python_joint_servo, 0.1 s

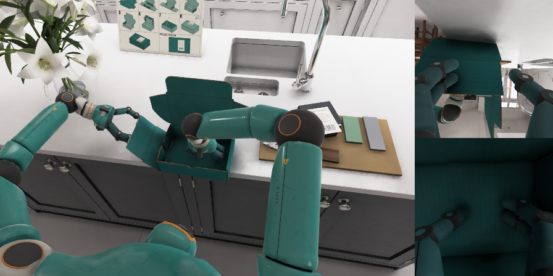R joints 118 34 -110 94 -85 59 -7, 505 -31 21, 26 -6 -96, -4 -100 5, 50, tips 0 -33 145, 12 33 147, -12 34 146. L joints 62 63 -47 66 -41 76 7, 549 227 82, 3 -88 -47, 100 4 -1, 73, tips 0 45 145, 12 -43 147, -12 -47 147. Torso joints 476. Base. Camera -15 -153 824, 59 13 -80, 16 -99 -5
right.servo_j([2.066, 0.597, -1.923, 1.639, -1.482, 1.022, -0.120])
right.gripper.move(0.050)
right.move_thumb(0.000, -0.033, 0.145)
right.move_index(0.012, 0.033, 0.147)
right.move_middle(-0.012, 0.034, 0.146)
left.servo_j([1.088, 1.093, -0.814, 1.149, -0.709, 1.326, 0.118])
left.gripper.move(0.073)
left.move_thumb(0.000, 0.045, 0.145)
left.move_index(0.012, -0.043, 0.147)
left.move_middle(-0.012, -0.047, 0.147)
torso.move(0.476)
base.move(0.000, 0.000, 0.000)

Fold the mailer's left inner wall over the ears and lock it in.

right.servo_j([2.056, 0.583, -1.932, 1.630, -1.488, 1.021, -0.116])
right.gripper.move(0.057)
right.move_thumb(0.000, -0.041, 0.146)
right.move_middle(-0.012, 0.033, 0.148)
left.servo_j([1.113, 1.110, -0.873, 1.165, -0.662, 1.289, 0.449])
left.gripper.move(0.057)
left.move_thumb(0.000, 0.033, 0.144)
left.move_index(0.012, -0.034, 0.146)
left.move_middle(-0.012, -0.039, 0.147)
torso.move(0.475)
